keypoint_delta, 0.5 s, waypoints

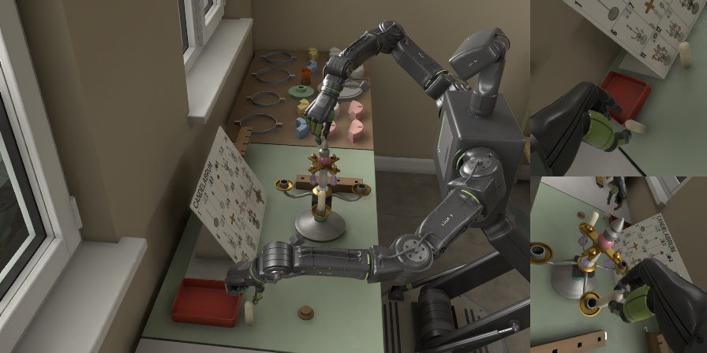R 163 853 1433, 0 100 0, -62 0 -78, 5, tips 15 34 124, 16 63 125, 7 45 63, -10 42 56, -22 42 51. L -59 999 925, 0 100 1, 79 1 -62, 19, tips 15 -23 124, 16 -70 125, 7 -43 74, -10 -41 66, -22 -39 60. Base. Camera 1106, -1 57 82, 100 2 0

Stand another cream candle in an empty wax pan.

R509504493498499495505499503t502517494i502483494m500500500r500500500l500500500 L500499501496501502503501496t500500500i500500500m500500500r500500500l500500500 B500500500
